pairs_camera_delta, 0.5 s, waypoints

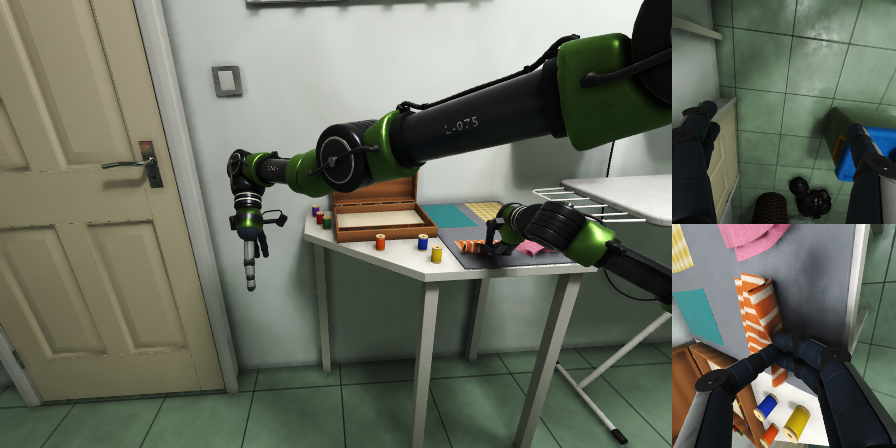R 397 59 814, -1 52 86, 4 86 -51, 0, tips 0 -11 142, 12 -2 144, -12 -2 145. L -191 103 761, 4 92 38, 7 38 -92, 126, tips 0 75 145, 12 -74 147, -12 -74 147. Base. Camera 1200, -4 -92 -39

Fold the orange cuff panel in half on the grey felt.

R: position x=+1 y=+2 z=-9 rotation rx=+10.2 ry=-0.1 rz=+0.6 thumb thumb_x=+0 thumb_y=+22 thumb_z=-13 index index_x=+0 index_y=-17 index_z=-10 middle middle_x=+0 middle_y=-18 middle_z=-11 | L: position x=+0 y=+0 z=+0 | base forward=+0 left=+0 turn_left=+0.0
